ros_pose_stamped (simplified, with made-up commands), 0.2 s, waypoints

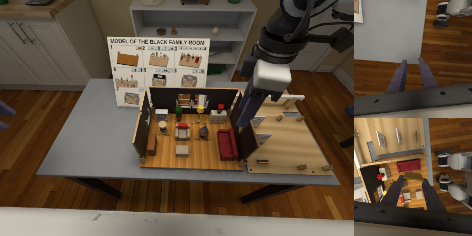R 387 -164 253, -1 -4 -100, -96 28 0, 49. L 330 410 286, 0 0 -100, -97 -23 0, 30. Base. Head 2 54. Camera 143 3 563, 59 2 -81, 3 -100 0
right_pose: {position: {x: 0.3869, y: -0.1641, z: 0.2530}, orientation: {x: 0.598, y: -0.801, z: 0.013, w: 0.018}}
right_gripper: {position: 0.0491}
left_pose: {position: {x: 0.3296, y: 0.4101, z: 0.2858}, orientation: {x: -0.785, y: 0.619, z: 0.000, w: 0.000}}
left_gripper: {position: 0.0301}
base: {forward: 0.0000, left: 0.0000, turn_left: 0.000}
head: {pan: 0.033, tilt: 0.944}

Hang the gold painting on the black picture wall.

right_pose: {position: {x: 0.3941, y: -0.1400, z: 0.2530}, orientation: {x: 0.477, y: -0.879, z: 0.009, w: 0.013}}
right_gripper: {position: 0.0454}
left_pose: {position: {x: 0.3295, y: 0.4098, z: 0.2863}, orientation: {x: -0.785, y: 0.619, z: -0.001, w: 0.000}}
base: {forward: 0.0006, left: 0.0000, turn_left: 0.000}
